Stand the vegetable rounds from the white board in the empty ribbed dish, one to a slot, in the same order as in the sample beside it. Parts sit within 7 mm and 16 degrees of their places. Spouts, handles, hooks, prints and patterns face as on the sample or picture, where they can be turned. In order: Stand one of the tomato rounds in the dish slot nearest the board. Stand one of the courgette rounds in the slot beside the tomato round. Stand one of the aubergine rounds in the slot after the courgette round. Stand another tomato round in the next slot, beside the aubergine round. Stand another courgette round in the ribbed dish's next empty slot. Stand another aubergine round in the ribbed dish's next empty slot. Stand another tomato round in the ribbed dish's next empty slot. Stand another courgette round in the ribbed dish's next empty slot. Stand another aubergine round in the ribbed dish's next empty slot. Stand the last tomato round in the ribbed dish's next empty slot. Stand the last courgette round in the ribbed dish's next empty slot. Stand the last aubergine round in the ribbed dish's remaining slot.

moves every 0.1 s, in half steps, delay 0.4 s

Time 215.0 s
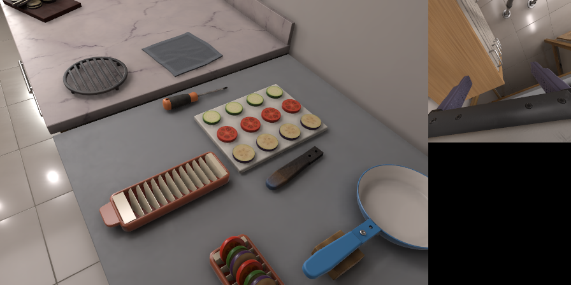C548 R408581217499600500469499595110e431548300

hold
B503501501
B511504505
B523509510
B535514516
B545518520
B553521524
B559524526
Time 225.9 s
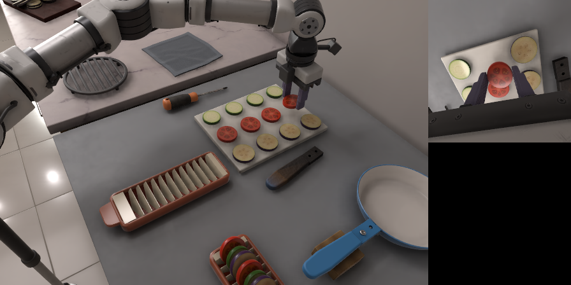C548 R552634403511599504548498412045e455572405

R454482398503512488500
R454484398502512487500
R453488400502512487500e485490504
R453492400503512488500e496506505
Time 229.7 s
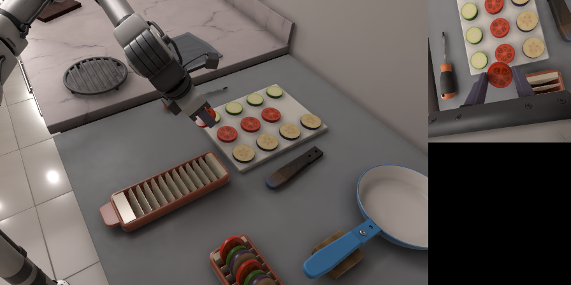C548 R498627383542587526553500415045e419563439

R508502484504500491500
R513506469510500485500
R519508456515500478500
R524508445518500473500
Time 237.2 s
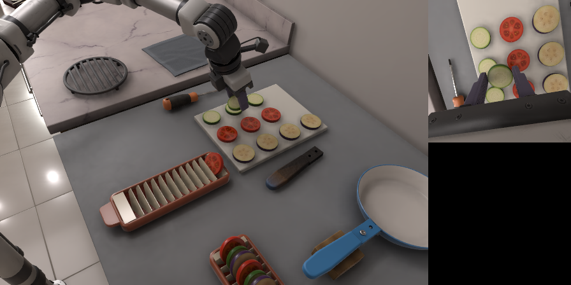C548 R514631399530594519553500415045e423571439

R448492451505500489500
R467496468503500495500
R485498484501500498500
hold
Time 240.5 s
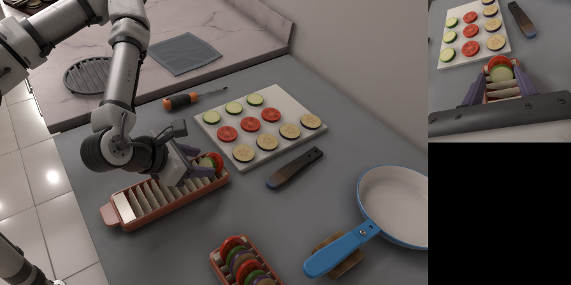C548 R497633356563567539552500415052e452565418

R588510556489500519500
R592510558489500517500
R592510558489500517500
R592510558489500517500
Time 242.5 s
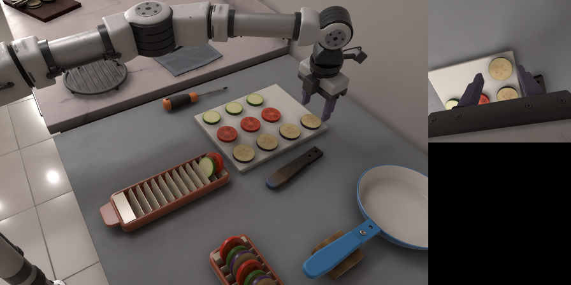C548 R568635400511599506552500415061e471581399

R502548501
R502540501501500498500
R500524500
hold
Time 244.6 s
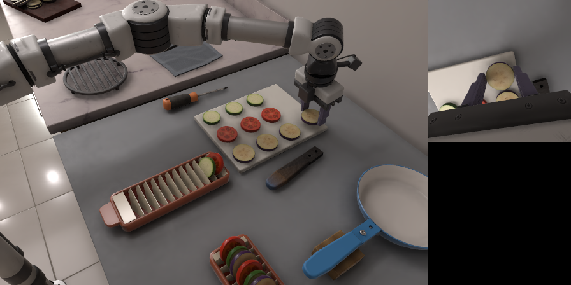C548 R565637399519597512552500415051e465581409

R393488468510500485500
R391490467510500485500
R394488466511500483500e433482541
R394488466511500483500e440482533
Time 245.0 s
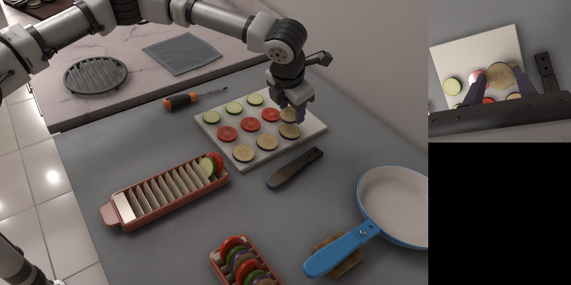C548 R546633393530593519552500415051e449574425

R394490466510500485500e446478525
R394488466510500485500
R398488468511500483500
R403490471510500485500
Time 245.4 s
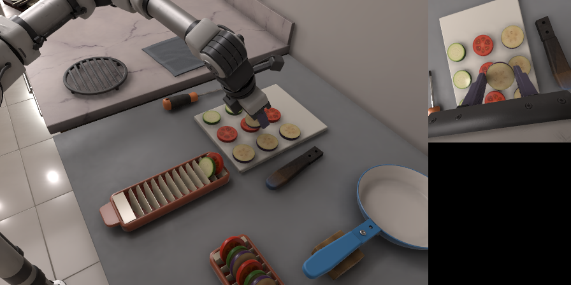C548 R526631387541588525552500415051e438570432

R424492479508500488500
R452494485505498494500
R477496493502498496500
hold
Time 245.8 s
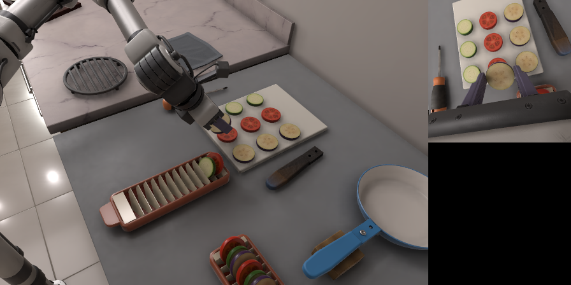C548 R502628380552579532552500415051e425564437

R500500500
hold
hold
B494504500
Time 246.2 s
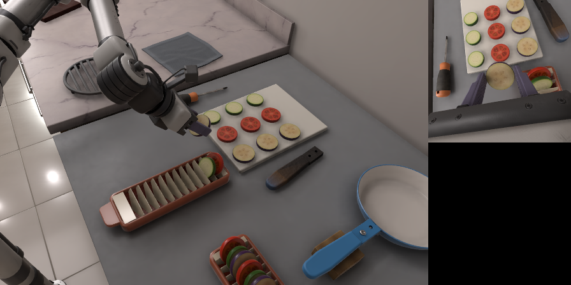C548 R495628378555576534553500415051e424563437

B484511500
B475518500
B475518500
B485511500
hold
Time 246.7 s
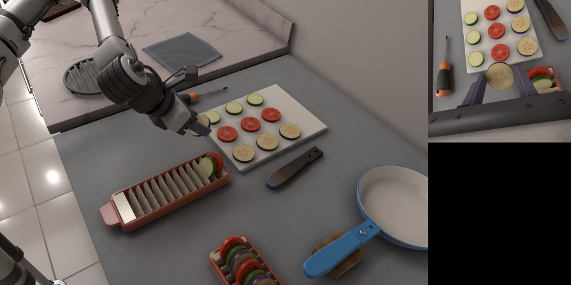C548 R494628377554577534553500415051e421563436

hold
hold
hold
hold
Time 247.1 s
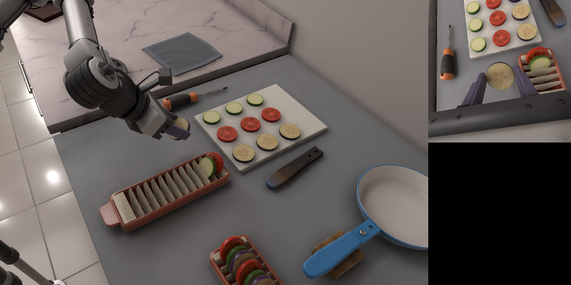C548 R483627374555576534553500415051e413563433

hold
hold
hold
R505500494502500496500
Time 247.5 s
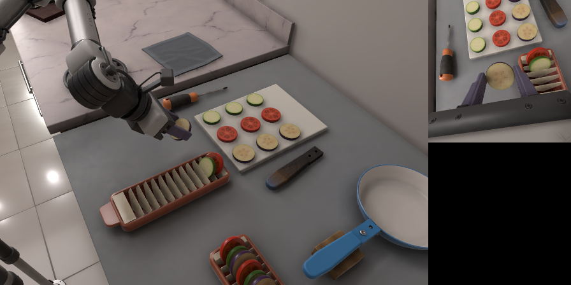C548 R484627374555577534553500415051e413563433

R514502485504500491500
R526502473510500485500
R538504463516500477500
R547504454518500471500
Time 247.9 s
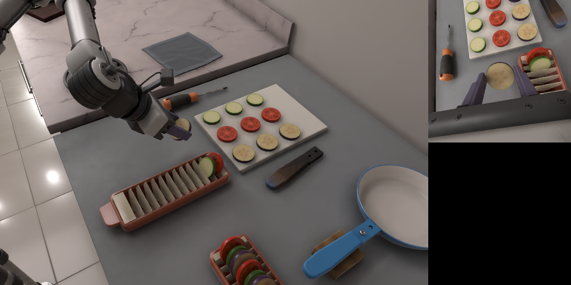C548 R484628374555576534553500415051e414563433

R551504449519500469500
R547504454516500472500
R537506460514500476500
R518516471510500485500e552512452
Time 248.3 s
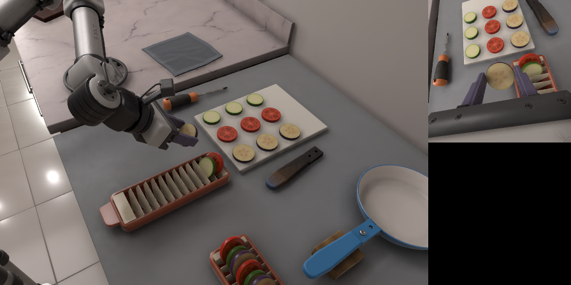C548 R491628368564566540553500415051e429564425

R502528479506500492500e539500461
R489534486502500496500e528492465
R486534489e521498475
R486528491
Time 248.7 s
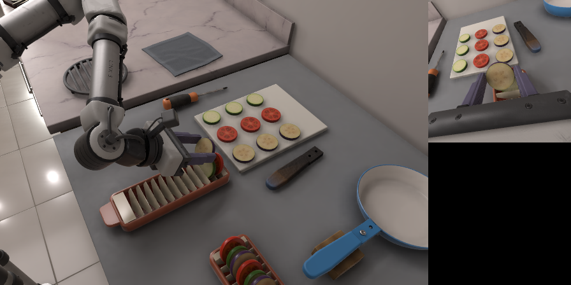C548 R500630359575548546553500415051e444567413

R486524491500500500508
R491516496
hold
hold
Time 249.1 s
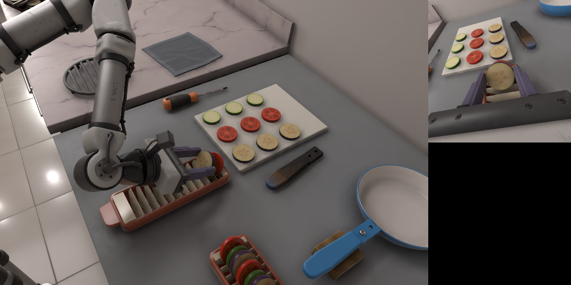C548 R498636356576545547553500415051e449567407

hold
hold
hold
hold
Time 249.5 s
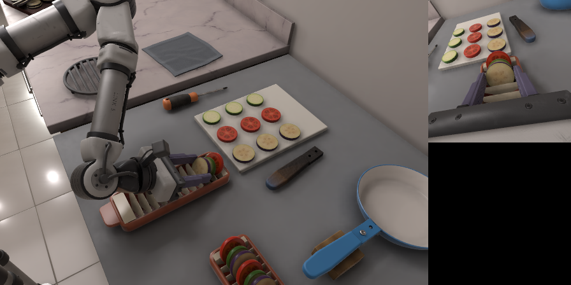C548 R496639355576545547553500415057e450569407

hold
R494492495497500505500
R486482491493500510500
R483464489489500517500
R486450493486500524500
R500450504483500530500
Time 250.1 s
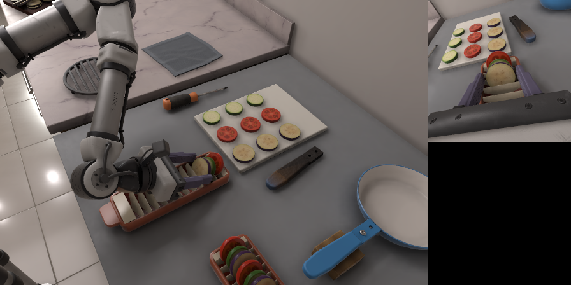C548 R496639355575546547553500415059e450568407

R516460521482500529500
R542478547481500531500
R561492567481500531500
R573498578481500531500
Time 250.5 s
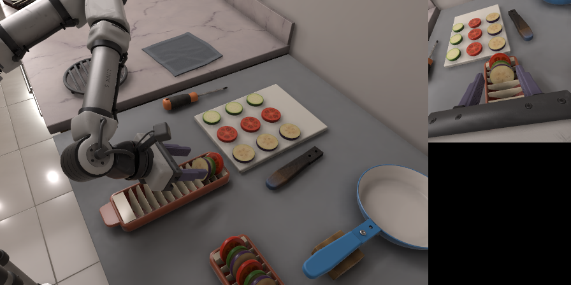C548 R493630354566562542553501415059e442563414

R576500581481500531500
R576502581480500532500
R576508581480500532500
R574514580481502531500
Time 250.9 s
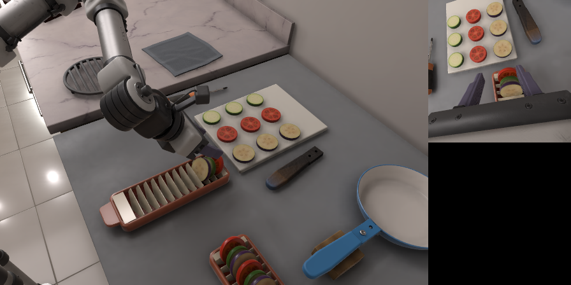C548 R505627366551580532553500415059e431564424

R575520579481502531500
R575522579481500531500
R573524578482500529500
R565524572485500526500
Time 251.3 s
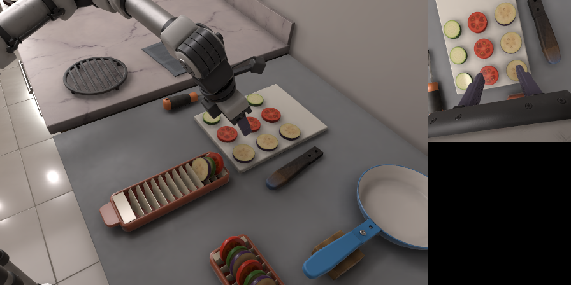C548 R519628381533592521553500415059e429568426

R559522562486500524500
R543516545489500517500
R528510529495500511500
R513504515499500506500
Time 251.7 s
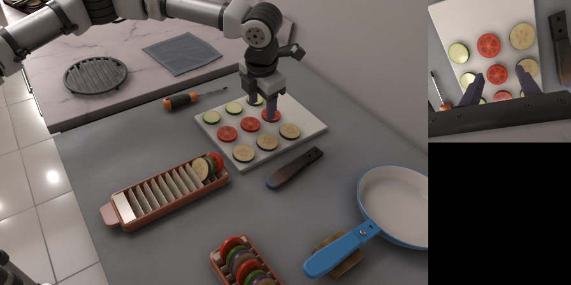C548 R535633399510599505553500415059e442577418

R505500504
hold
hold
R500518500
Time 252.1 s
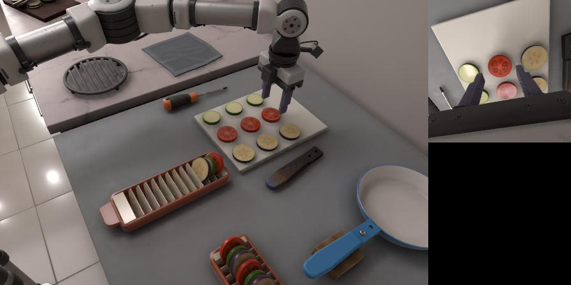C548 R542635406500600499553499415059e451580409

R500538500
R500548500
R500542500
R501524498501500498500
hold
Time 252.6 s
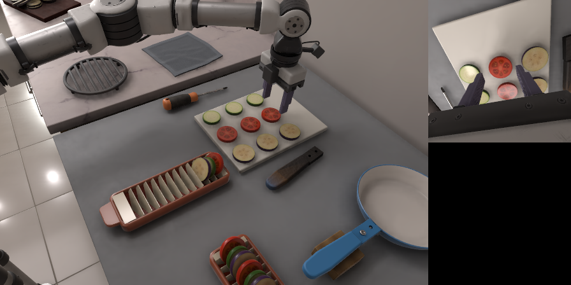C548 R542638406500600500553500415059e452582408

R500500500
R500500500500500500485
hold
hold
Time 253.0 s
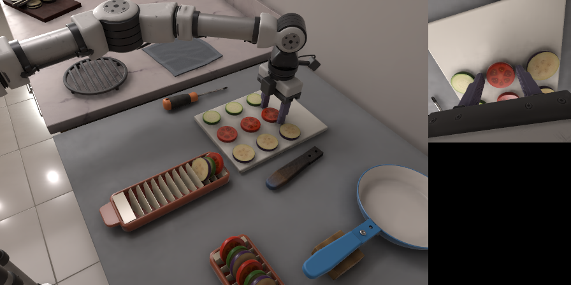C548 R542645406500600500553500415059e452585409

hold
hold
hold
hold
hold
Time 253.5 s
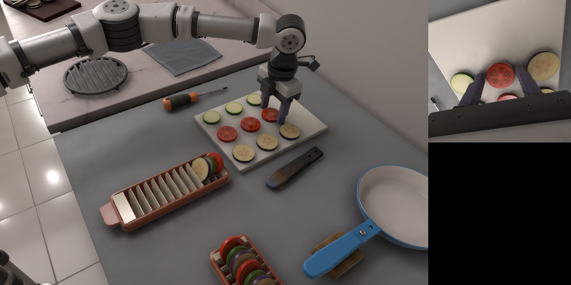C548 R542645406500600500553500415051e452585409

hold
R500488500501500498500
R498472499503500495500
R487456494508500488500
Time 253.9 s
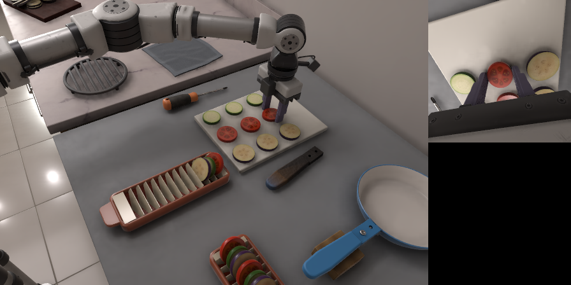C548 R542645406500600500553500415045e452585409

R469452485510500485500
R443462470511500483500
R420476459511500483500
R406484450511500481500
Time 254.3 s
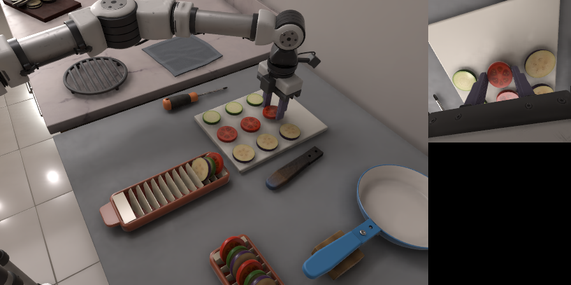C548 R541640405504600503553500415045e449582412

R403484448511500481500
R403486448511500481500
R405486449511500483500e436476531
R405486448511500483500
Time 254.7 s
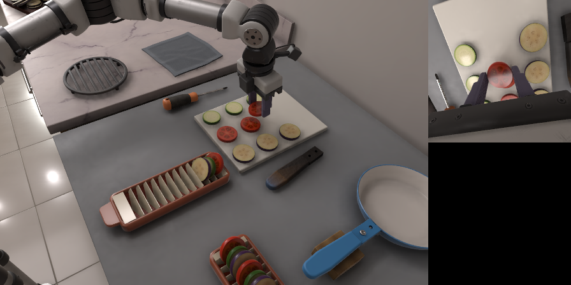C548 R526634397517598511553500415045e433574425

R405486448511500483500
R408484451511500481500
R415486455511500483500
R438490468508500488500
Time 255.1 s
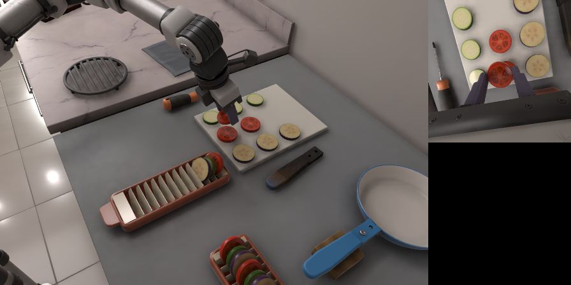C548 R506631386531593519553500415045e419569432

R461494479505500494500
R483498489
hold
R500500500
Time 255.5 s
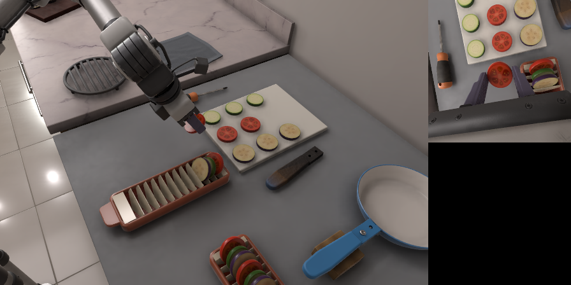C548 R489628377542587526553500415045e411563434

hold
hold
hold
R503500493502500496500
R508502484504500491500
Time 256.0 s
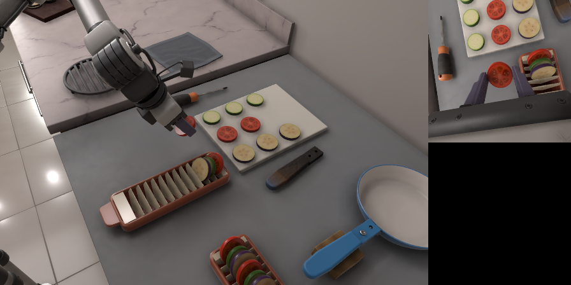C548 R487627376542587527553500415045e411562434

R515504469510500485500
R524506456515500478500
R529508445518500471500
R529508441517500468500
R527508444517500470500
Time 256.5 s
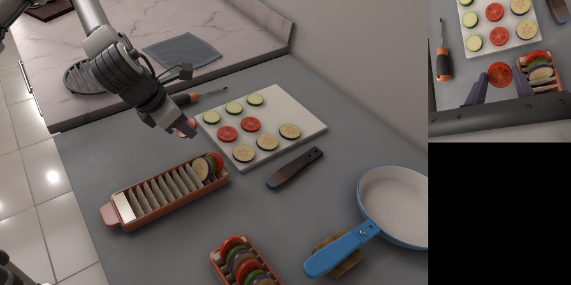C548 R488628373547583530553500415045e415562432

R524508450518500473500
R513514460512500479500
R501524470506500487500
R493530483503500495500
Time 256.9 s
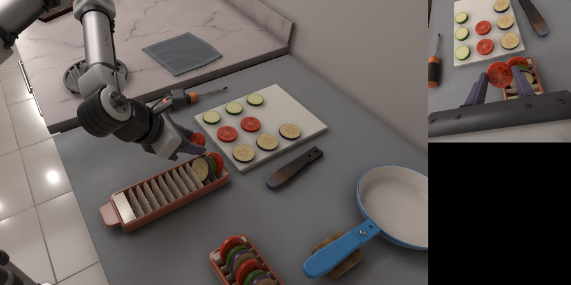C548 R494630362563567539553500415045e433561421

R488534488
R485530490
R486524491500500500511
R491516496
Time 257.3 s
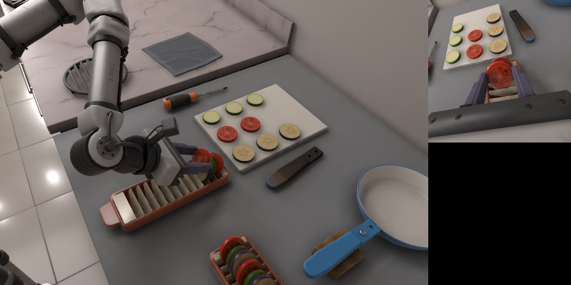C548 R495634355569558543553500415045e444565412

hold
hold
hold
hold
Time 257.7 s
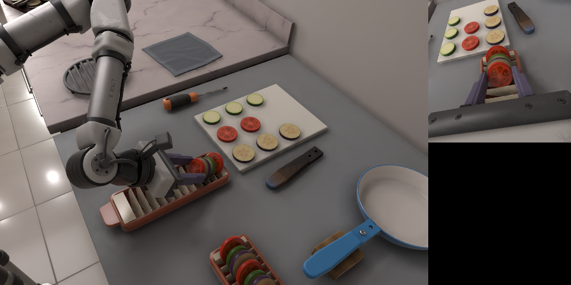C548 R493639353570557543553500415045e447568411

hold
hold
hold
hold
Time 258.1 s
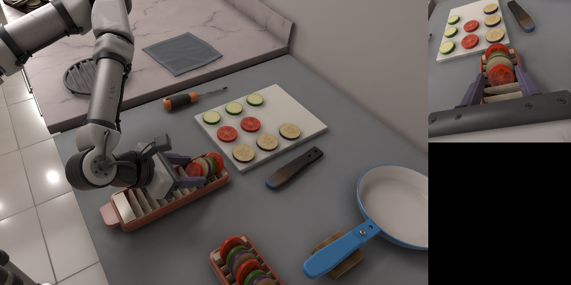C548 R493639354569557543553500415056e447568410

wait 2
R495494497498500504500
R487482494496500509500
R484466492489500517500
R484452492486500524500
R496452505482500527500
R508460520483500525500
R529476550484500523500
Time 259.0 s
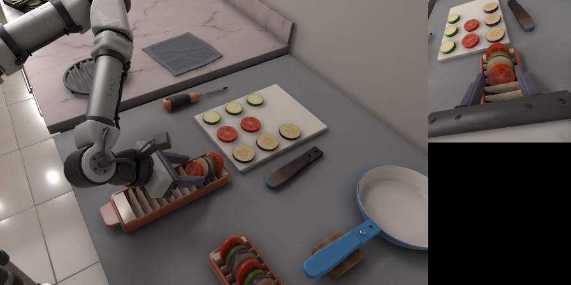C548 R492638353568560543553500415056e446568411

R547490574486500524500
R557498590486500524500
R558500592487502523500
R558500592487500523500
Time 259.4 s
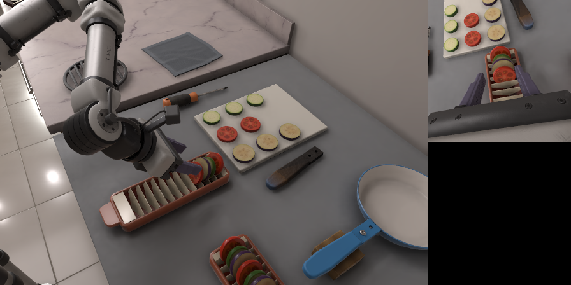C548 R491628355554577534553500415056e434564422

R556502591487500523500
R556506591485500522500
R556510591485500522500
R556514591487500523500
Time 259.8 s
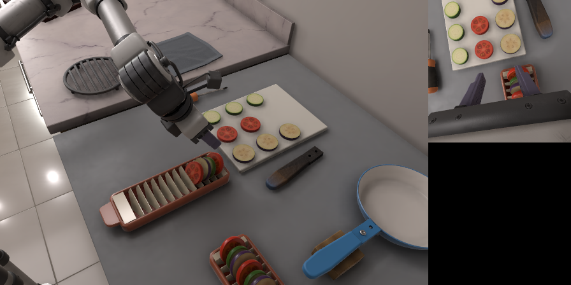C548 R501627370542587526553500415056e425567429

R557518590487500523500
R557520588487500523500
R556520587488500521500
R553520583489500519500
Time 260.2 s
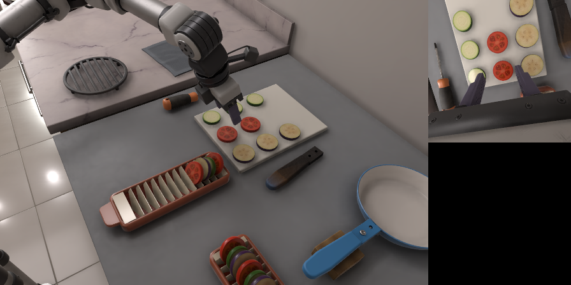C548 R514628392525596515553500415056e424573431

R547518576489500517500
R535514557491500514500
R521510535496500509500
R510504516
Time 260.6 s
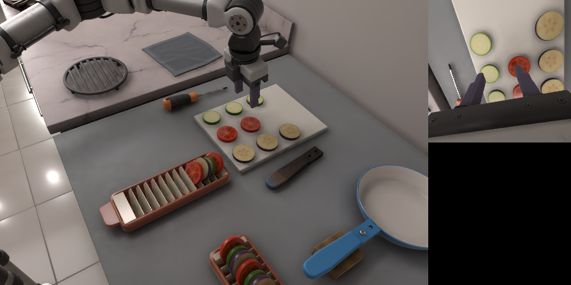C548 R526633410509599505553500415056e434578425

hold
hold
hold
R501518498
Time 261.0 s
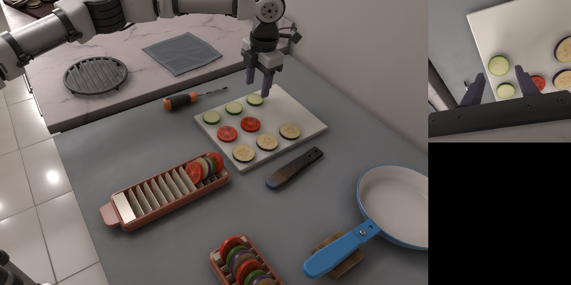C548 R532635420500600499553499415056e442580419

R501536498
R501546498
R500540500
R500524500
